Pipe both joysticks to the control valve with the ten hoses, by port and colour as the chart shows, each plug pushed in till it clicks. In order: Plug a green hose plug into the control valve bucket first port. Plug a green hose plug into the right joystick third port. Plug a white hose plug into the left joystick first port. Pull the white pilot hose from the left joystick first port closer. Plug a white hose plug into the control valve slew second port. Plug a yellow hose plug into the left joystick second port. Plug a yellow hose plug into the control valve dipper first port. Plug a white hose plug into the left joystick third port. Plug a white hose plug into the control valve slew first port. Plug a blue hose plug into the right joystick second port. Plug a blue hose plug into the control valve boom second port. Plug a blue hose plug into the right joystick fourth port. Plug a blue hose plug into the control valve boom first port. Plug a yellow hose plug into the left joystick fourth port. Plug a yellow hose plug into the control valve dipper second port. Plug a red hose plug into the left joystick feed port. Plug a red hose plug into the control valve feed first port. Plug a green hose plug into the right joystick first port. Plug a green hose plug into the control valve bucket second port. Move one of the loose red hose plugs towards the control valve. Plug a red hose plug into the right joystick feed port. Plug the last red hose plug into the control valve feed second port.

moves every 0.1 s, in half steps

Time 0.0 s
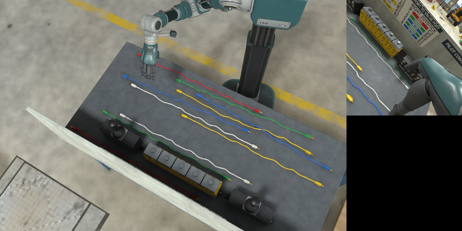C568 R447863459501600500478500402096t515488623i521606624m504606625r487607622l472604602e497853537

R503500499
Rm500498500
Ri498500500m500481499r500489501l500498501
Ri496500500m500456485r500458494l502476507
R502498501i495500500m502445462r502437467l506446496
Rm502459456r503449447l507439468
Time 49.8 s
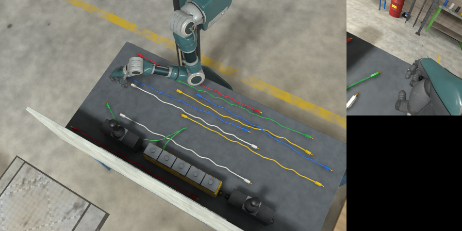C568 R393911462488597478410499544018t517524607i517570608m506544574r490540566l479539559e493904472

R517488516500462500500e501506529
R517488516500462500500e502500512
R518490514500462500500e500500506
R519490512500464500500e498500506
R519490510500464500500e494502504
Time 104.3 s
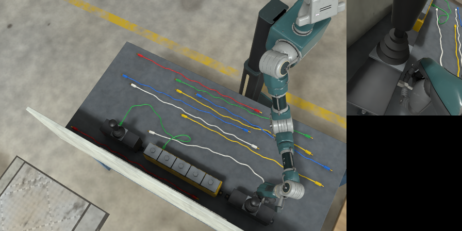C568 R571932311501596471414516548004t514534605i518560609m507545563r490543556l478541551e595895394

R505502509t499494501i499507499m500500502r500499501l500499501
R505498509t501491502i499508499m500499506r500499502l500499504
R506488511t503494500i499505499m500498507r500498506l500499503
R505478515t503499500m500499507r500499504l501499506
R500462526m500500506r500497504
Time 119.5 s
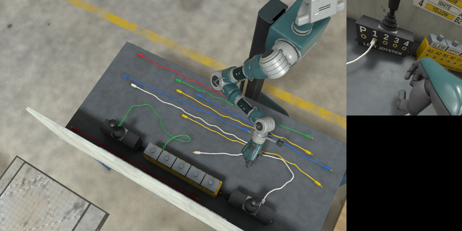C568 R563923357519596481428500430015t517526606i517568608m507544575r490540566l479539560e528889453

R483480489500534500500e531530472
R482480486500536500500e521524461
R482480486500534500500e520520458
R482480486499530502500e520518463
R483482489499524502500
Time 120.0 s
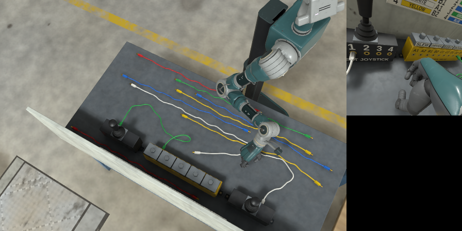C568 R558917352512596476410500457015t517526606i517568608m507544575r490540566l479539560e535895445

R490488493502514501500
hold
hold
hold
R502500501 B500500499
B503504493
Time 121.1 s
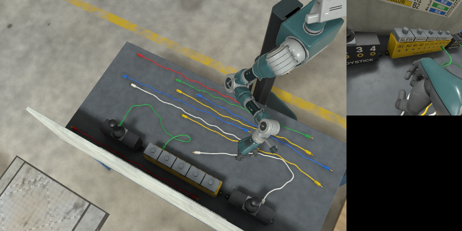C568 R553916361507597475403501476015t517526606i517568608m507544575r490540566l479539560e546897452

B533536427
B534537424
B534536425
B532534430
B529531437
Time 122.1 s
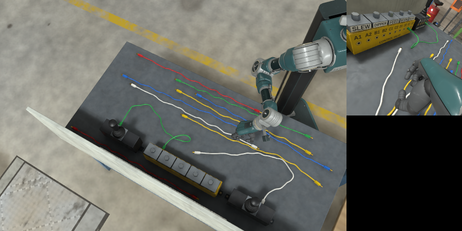C568 R550917381497597475401501514015t517526606i517568608m507544575r490540566l479539560e580896469

hold
hold
R506498502499500502500
hold
hold
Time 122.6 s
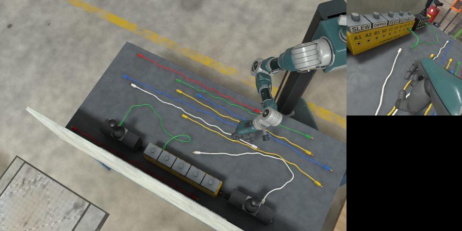C568 R550917381496597474401500514015t517526606i517568608m507544575r490540566l479539560e580896469

hold
R487500499500510500500
R471502496500520500500
R457502493500530500500
R451504492500536500500
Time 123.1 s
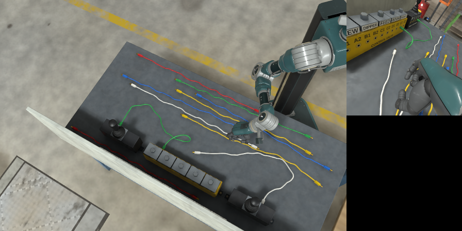C568 R543917380493597475405500530015t517526606i517568608m507544575r490540566l479539560e581898464

R449504492500536500500e490512446
R447504493499536502500e488508447
R447502493499538502500e489506443
R448502493500538500500e490504441
R448502493500538500500e486500440
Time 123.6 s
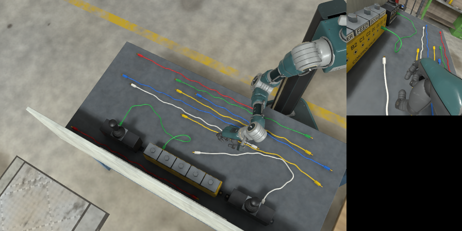C568 R528919378485597479420500560015t517526606i517568608m507544575r490540566l479539560e579901449

R447504493500536500500
R447504493500536500500
R446502495500538500500e494496432
R446502495499538502500e501496425
R448504493499536502500e506494420
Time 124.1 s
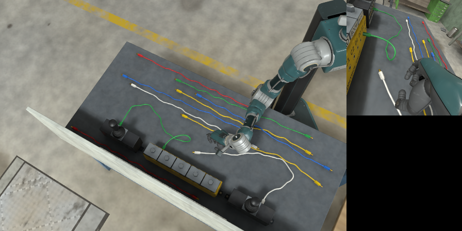C568 R513920376479597485445501584015t517526606i517568608m507544575r490540566l479539560e577900432

R450508494500536500500e504488419
R452516495500538500500e501482420
R463530495499538502500e506480424
R475542498501536503500e510480430
R485550500502536501500e510480435
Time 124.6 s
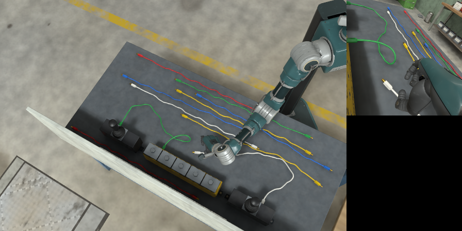C568 R503928374475597494476500597015t517526606i517568608m507544575r490540566l479539560e579896412

R491550501500536500500
R498542499499532502500
R502532501499524502500
R503516503500514500500
hold
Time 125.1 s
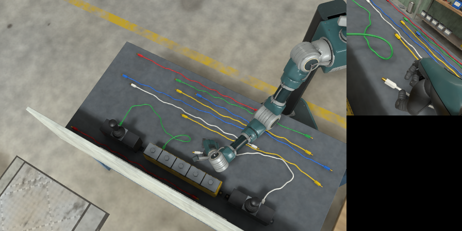C568 R502937374474597500498499600015t517526606i517568608m507544575r490540566l479539560e578892403

R501498503
hold
R499498502
R487502501497498501500
R476506501497496501500
R474516500500494500500
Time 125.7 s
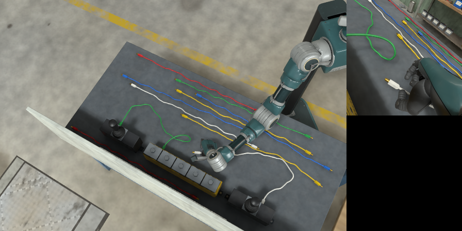C568 R499938374474597499497500600015t517526606i517568608m507544575r490540566l479539560e576891402

R478522501500492500500
R487524501
R495522502497496501500
R499512502
R501504503500498500500
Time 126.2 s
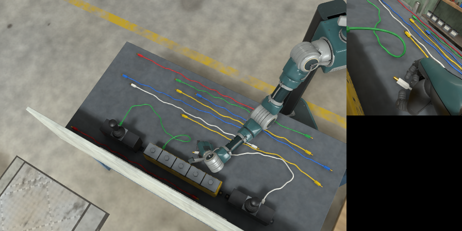C568 R496944374474597497492501600015t517526606i517568608m507544575r490540566l479539560e574890403

R501498503
hold
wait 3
R502496505
hold
hold
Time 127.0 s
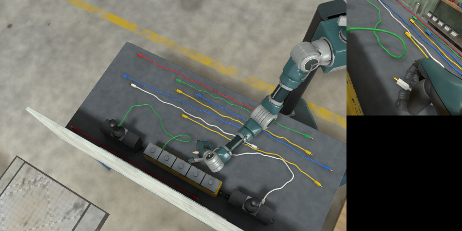C568 R496943374474597497492501600015t517526606i517568608m507544575r490540566l479539560e574890403

hold
R501500503
R501504503
R503506503
R504506502
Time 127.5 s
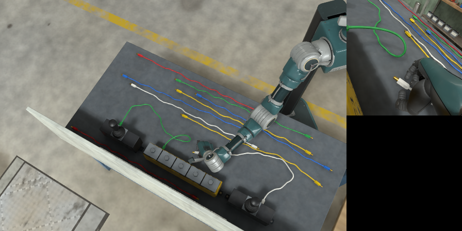C568 R496945374474597497492501600015t517526606i517568608m507544575r490540566l479539560e574890403

R502504501502500501500
R501504503
R501506503
R501498503
hold
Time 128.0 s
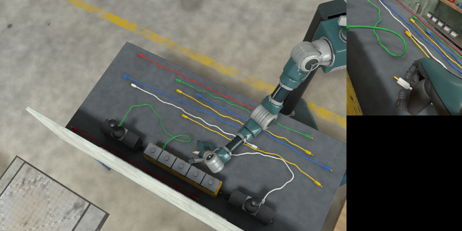C568 R496945374474597498492500600015t517526606i517568608m507544575r490540566l479539560e574889403

hold
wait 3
Rt500502500i500497500
R503498503498500499500t500505500i500495500
R503498503496500500500
R501498503494500500500i501495500
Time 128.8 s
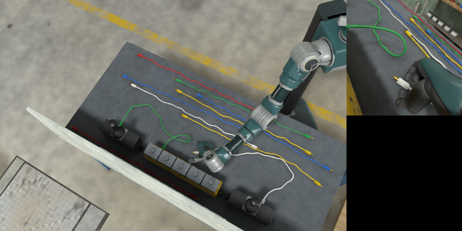C568 R496945374474597497492501600009t518530606i518564608m507544575r490540566l479539560e574890403

R501498503496500500500i501495500
R501498503t500501500i501495500
Rt500502500i500495500
Rt500502498i500497498
Rt501512494i502489493m500500497r500500498l500500498
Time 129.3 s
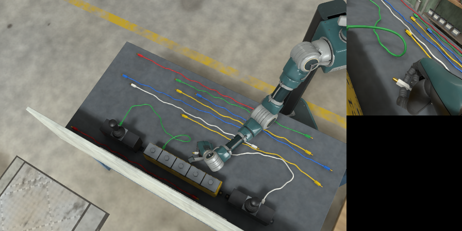C568 R496945374474597495492503600005t518532607i518558608m507544575r490540566l479539560e575890403

Rt502520488i504482487r500500497
Rt503522487i504481486m500500497l501500497
Rt503522487i504480487m500500497r500500497
Rt503523487i504479487m500500497r500500497l501501497
Ri504479486m500500497r500500497
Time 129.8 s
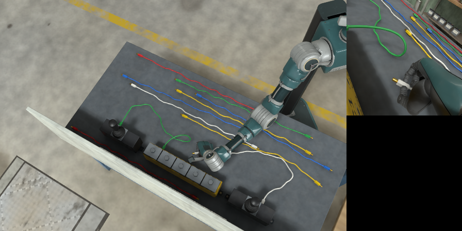C568 R496945374474597495492503600001t518535606i519557607m507544570r490540562l479539556e575890403

Rt503522485m500500497r500500497l500500498
Rm500500497r500500497l500500498
hold
R501492503m500500497r500501498l500501498
R502484501
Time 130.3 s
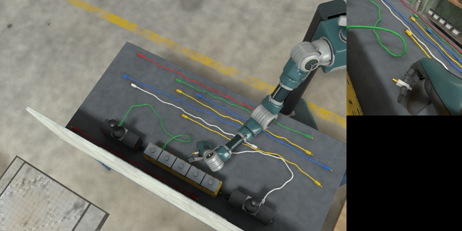C568 R496944374474597495492503600001t518535606i519557608m507544565r491540558l479540553e575890403

R504468502498490499500
R508456501498480499500i505479484m500501498r499501499l500501499
R517446501496472500500
R524444495496468500500
R532448492496466498500r500501499
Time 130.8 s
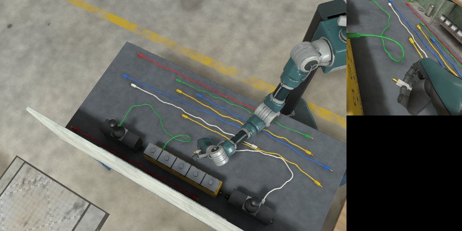C568 R498933373476596488473506596001t518535606i518557608m507545562r490541557l478541551e579895409

R536456487496464498500
R544464484496464498500
R549472482496464498500
R552478481496466498500
R553484477494466498500e519514527
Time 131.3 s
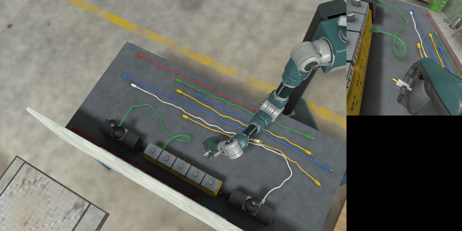C568 R510924368484596478444509582001t518535606i518557608m507545562r490542556l478541551e587900416

R550496473495464496500
R544508469497464497500
R530522465497464497500
R517534466495466496500
R505534474497470497500
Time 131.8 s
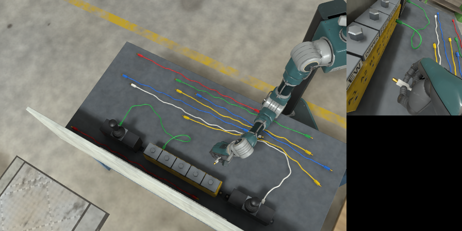C568 R520928359495596471421514560001t518535606i518557608m507545562r490542556l478541551e590903422

R498524484497476497500
R496510494498486499500
hold
hold
hold
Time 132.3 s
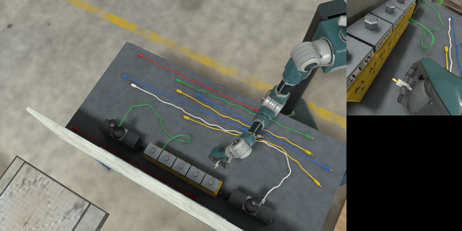C568 R520931356500595470415516550001t518535606i518557608m507545562r490542556l478541551e589903424

R493502491501494498500
R483504478502488496500
R481502468502490496500
R482502466
R486500472
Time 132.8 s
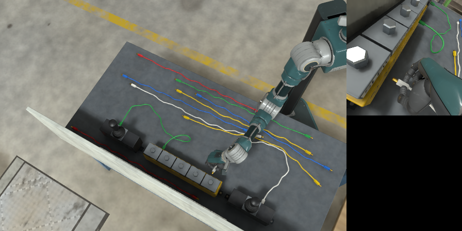C568 R516932349504596471412517545001t518535606i518557608m507545562r490542556l478541551e585901419

R489498480
R491498485
R494496489
R495498491
R496498494
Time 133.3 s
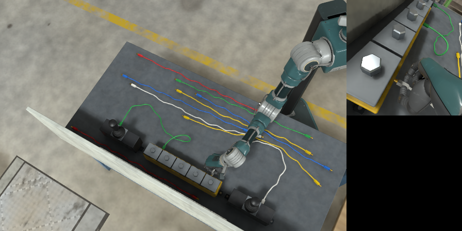C568 R514932346504596471412517545001t517535606i518557608m507545562r490542556l478541551e583899415

hold
R499498497
hold
hold
R496498494501506498500
R494496489503512497500
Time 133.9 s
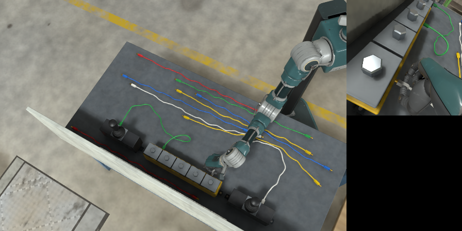C568 R513933345504596471413517547001t517535606i518557608m507545562r490542556l478541551e583898413

R493496486503514497500
R493496486504512500500
R493494486505512498500
R491494485503512497500
R493494486503508497500t506521485i505478482r500501499
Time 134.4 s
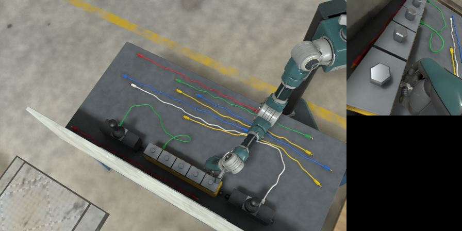C568 R513932344503597475420517557001t514536606i518557609m507545562r490542556l478541551e581895407

R495494487506504496500
R497494492
hold
hold
R499496497494492504500t503512493i502487492
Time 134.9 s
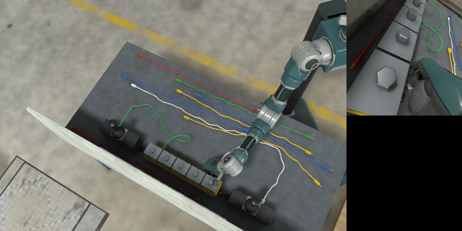C568 R512932343505598478421517559001t514536606i519557609m507545562r490543556l478541551e580893404

R501498503491484507500t500500499i500499500
R502500505489480506500t500499500i500501500
R505500509489480506500t500498500i498502500e500516541
R507502509t499497500i499502500
R507502509t499497500i499503500
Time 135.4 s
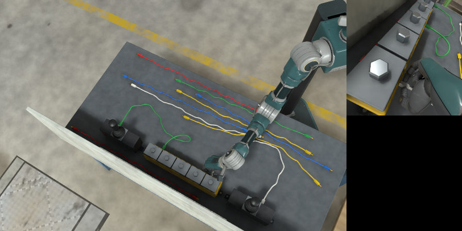C568 R513932343503596471413517546004t515533606i519560609m507545562r490543556l478541551e581898413

R506500507500498500500t500491501i498509499m500499504r500499504l500499502
R506498507t502493501i498509499m500498507r500499503l500498505
R507488509t503497500i499505499m500498508r500498507
R512476514i500500499m499500506r500499504
R523462516i500498500m499500505l501500502
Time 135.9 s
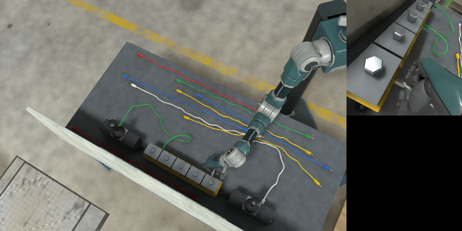C568 R514931345504596471412517545015t516526607i517568608m507543570r490541561l478539556e583899415

R541454517r500500502
R566456513499494502500m500500502l500500502
R589464509501486503500r500500502l500500502
R603478502501478503500r500500502e540520530
R608492496501474503500r500500502l501500501e538518533
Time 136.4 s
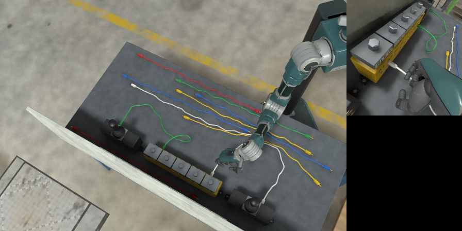C568 R533920348504596471408515537013t517527606i517567608m506543574r490541565l478539559e591903420

R610500492501474503500e539516532
R608500491501474503500
R608500491501474503500
R608500491500472504500
R610500492500472504500
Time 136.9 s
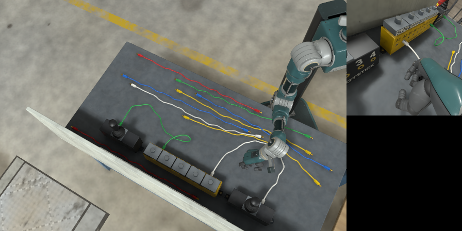C568 R561920346508596474402512514013t517527606i517567608m506543574r490540566l479539559e602906429

R610500492501474503500e531504524
R608498491499474502500e526502520
R606500490498474504500e529502519
R608500491498474504500e531502515
R608500491498474504500e524502510
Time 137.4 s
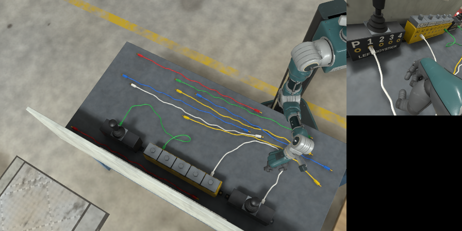C568 R590920344510596475401508490013t517527606i517567608m506543574r490540566l479539559e611907434

R608500491498472504500e498502504
R608500491498472504500e496500500
R607502493499474502500e512498498
R608506491499474502500e508498490
R603524492498472504500e491500490
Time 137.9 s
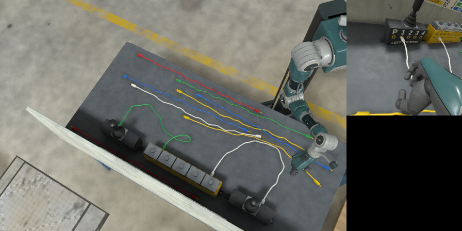C568 R619921341513597477406504466013t517527606i517567608m506543574r490540566l479539559e613907434

R590542492498472504500e476500490
R562556496497474501500e451498492
R536560498497474501500e430496490
R515552500497476501500e427494489
R504536500497482501500e438492487
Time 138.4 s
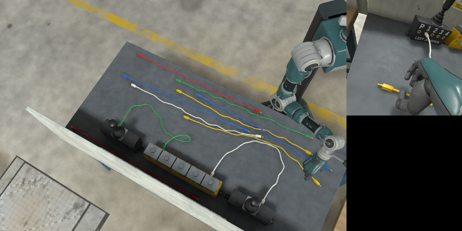C568 R634934340515597478417500445013t517527606i517567608m506543574r490540566l479539559e600906431

R500518500500490500500e462492493
R499504502500496500500
R501498503
hold
R503498499
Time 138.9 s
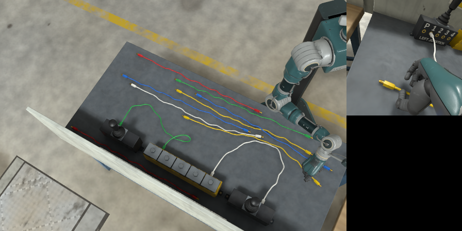C568 R634936340515596479419500441013t517527606i517567608m506543574r490540566l479539559e596905430

R512500492
R522504483500498500500e503498473
R523514481500496500500e491494464
R518520484e492494473
R512524492500498500500
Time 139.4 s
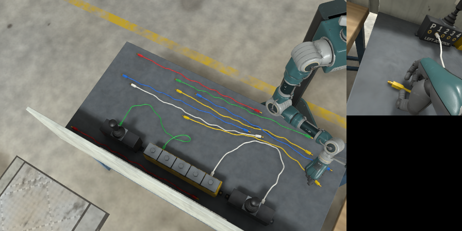C568 R638939336516597479420500440013t517527606i517567608m506543574r490540566l479539559e596905424

R507522499500498500500
R504514502500498500500
hold
hold
hold
R501502503
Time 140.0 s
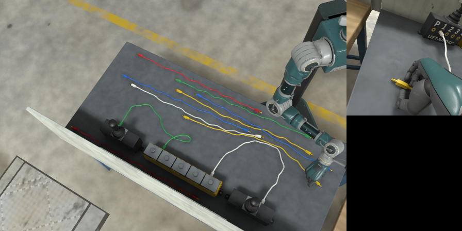C568 R639943335516597480421500439013t517527606i517567608m506543574r490540566l479539559e597905424

R501504503
R501506503
R501506503
R501504503
R503504503
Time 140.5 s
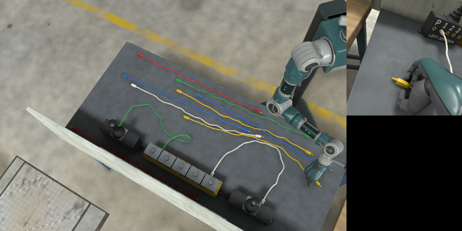C568 R639944336516597479421500439013t517527606i517567608m506543574r490540566l479539559e597905425

R502506501
R502508501
R501498503
Rt501500501
hold
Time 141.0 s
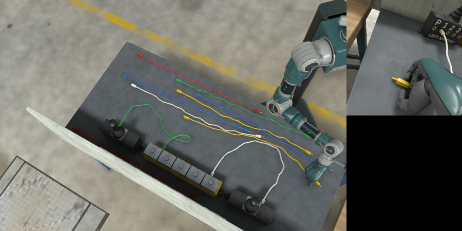C568 R639944336516597480421500439013t517527606i517567608m506543574r490540566l479539559e597905425

Rt500500501
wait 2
Rt500505500i501495500
hold
Ri501495500
R502498501503500497500i500495500
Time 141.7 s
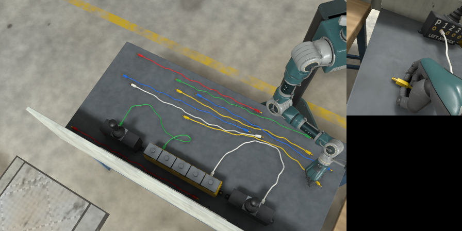C568 R639944336516597480421501439005t518532606i518562608m506543574r490540566l479539559e597905425

Ri500495500
Rt500501500i500497500
Rt500503498i501496497
R501500503t502512493i503488492m500500498r500500498l500500498
Rt503520487i505481486m500500497r500500497
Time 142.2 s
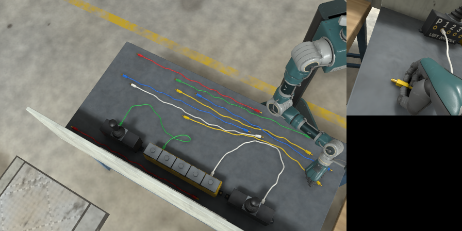C568 R639944336518597481421502439001t518534605i520557606m506543573r490540565l479539558e597905424

Rt503521486i504480486m500500497l500500497
Rt503523486i503479487m500500497r500500497
Rm500500497r500500497l501501498
Rm500500497l501501498
Ri505479485m500500497r500500497l501501498
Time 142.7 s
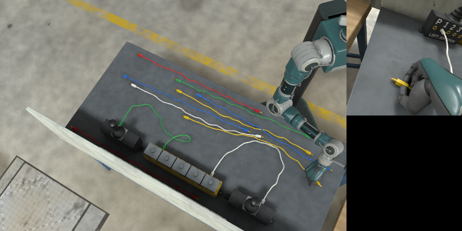C568 R639944336517597481421502439000t518535606i519557608m506543568r490540561l479540555e597905424

hold
Rm500500497r500501497l500500498
R501500503
R501494503
R501486503500502500500m500501498r499501498l500501499
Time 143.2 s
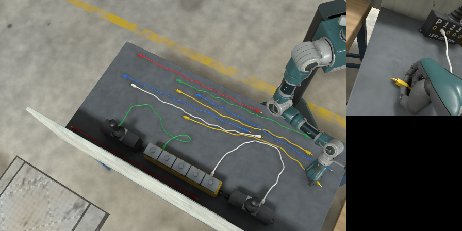C568 R639943336517597481421502439000t518535606i518557608m506543565r491541558l479540552e597905424

R499470502502508494500
R497454503504516491500
R487438501507524488500e499494471
R474430500509530484500e490490463
R452434499510532482500e489492474
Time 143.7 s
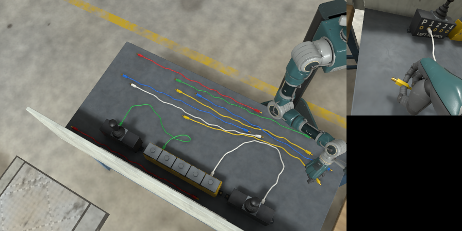C568 R635929336525595483411515456000t518535606i518557608m506544563r490542556l479541552e597904420

R438446502508532482500
R426460501508530482500
R419472501506530481500
R415482501505532483500
R415488501503532482500e480498507
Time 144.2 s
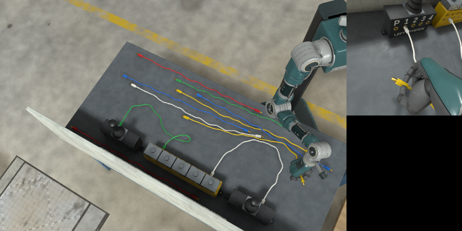C568 R614921335536591480407533484000t519535606i518557608m506544563r490542556l479541552e595903420

R415494501501530481500
R415496501501530481500
R415498501500532480500
R416498499499532482500
R416498499497530481500e484496502
